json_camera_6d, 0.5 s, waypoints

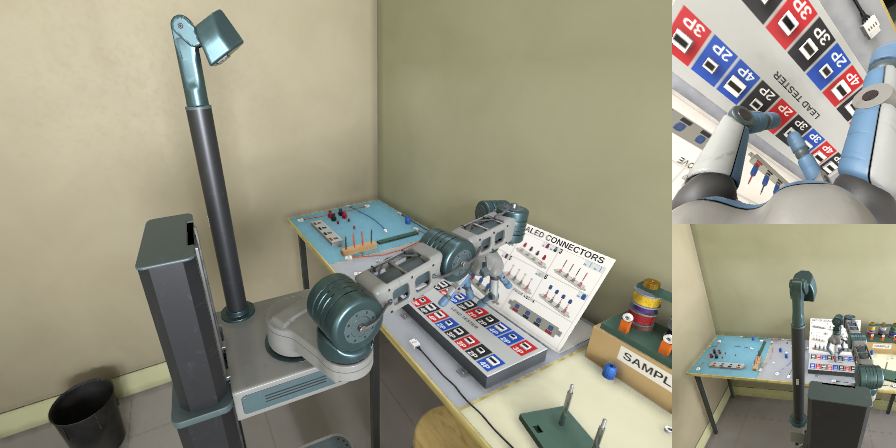R 404 214 1052, -3 93 37, -41 -35 84, 20, tips 0 -19 157, 124 0 138, 0 19 157, -124 0 138. Base. Camera 731, -5 -91 -40
{"arm": {"position": [0.404, 0.214, 1.052], "rotation": [-0.912, 0.127, -0.390, -0.410, -0.352, 0.842], "gripper": 0.020, "thumb": [0.000, -0.019, 0.157], "index": [0.124, 0.000, 0.138], "middle": [0.000, 0.019, 0.157], "ring": [-0.124, 0.000, 0.138]}, "base": [0.000, 0.000, 0.000]}

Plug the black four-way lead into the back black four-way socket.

{"arm": {"position": [0.415, 0.214, 1.058], "rotation": [-0.912, 0.128, -0.389, -0.409, -0.351, 0.842], "gripper": 0.020, "thumb": [0.000, -0.019, 0.157], "index": [0.124, 0.000, 0.138], "middle": [0.000, 0.020, 0.157], "ring": [-0.124, 0.000, 0.138]}, "base": [0.000, 0.000, 0.000]}
